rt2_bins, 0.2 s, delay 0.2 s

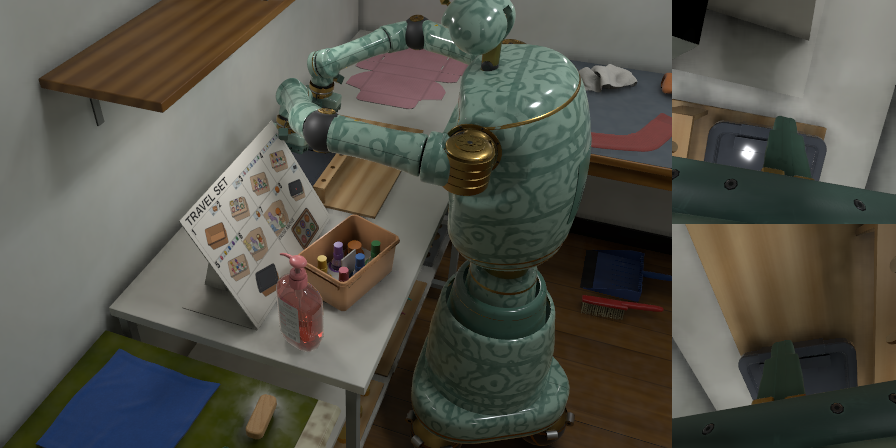R 602 -183 859, 11 1 -99, -99 1 -11, 0. L 606 67 866, 11 30 -95, 99 -1 11, 0. Base. Camera -84 1401 1898, 29 -72 -63, -93 -36 -2

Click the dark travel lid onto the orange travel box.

0 128 128 116 128 128 128 254 128 130 116 128 128 128 255 128 128 128
